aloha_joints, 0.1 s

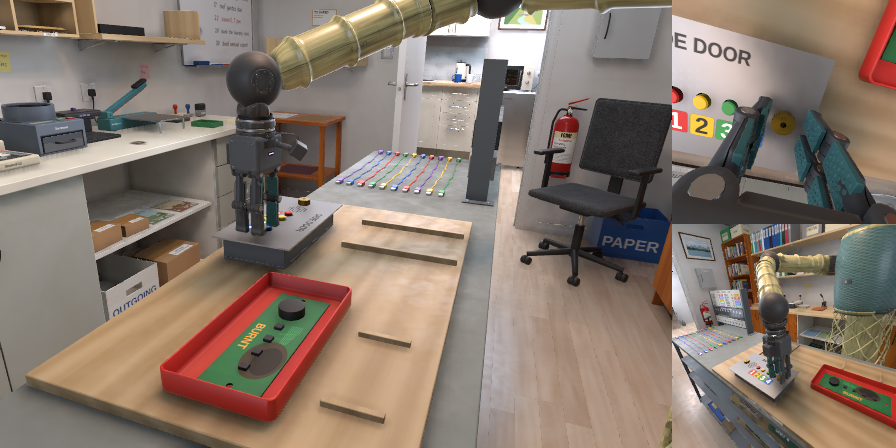R joints 93 6 66 74 100 68 -130, 807 154 95, 0 1 -100, -27 96 1, 37. Torso joints 742. Camera 235 671 367, 57 -74 -34, -78 -62 3
[1.616, 0.103, 1.157, 1.295, 1.738, 1.187, -2.269, 0.33, 0.742]

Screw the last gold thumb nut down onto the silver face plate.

[1.602, 0.109, 1.178, 1.293, 1.720, 1.203, -2.712, 0.33, 0.742]
